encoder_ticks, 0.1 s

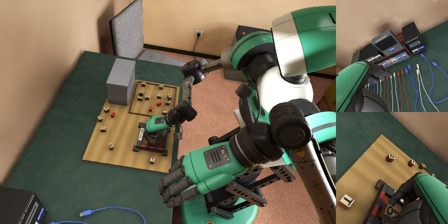R joints 44 32 -62 120 13 -102 80, 434 -72 65, 0 0 -100, 96 -30 0, 6, tips 15 33 124, 15 63 125, 6 44 64, -10 41 57, -22 41 52. L joints 104 69 -53 109 84 -104 37, 438 301 449, 0 0 -100, -100 0 0, 96, tips 15 12 123, 21 -106 124, 4 -106 125, -13 -107 122, -28 -104 102. Torso joints 283. Base. Camera 583 499 902, -21 -64 -74, -98 18 12
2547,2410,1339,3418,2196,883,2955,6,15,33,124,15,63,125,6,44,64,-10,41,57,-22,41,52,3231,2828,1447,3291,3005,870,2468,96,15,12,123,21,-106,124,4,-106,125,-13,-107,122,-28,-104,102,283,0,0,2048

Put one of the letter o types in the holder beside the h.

2545,2412,1339,3418,2194,886,2957,0,15,42,122,16,53,122,6,45,62,-10,44,55,-21,41,52,3231,2828,1447,3291,3005,870,2468,96,15,12,123,21,-106,124,4,-106,125,-13,-107,122,-28,-104,102,283,0,0,2048
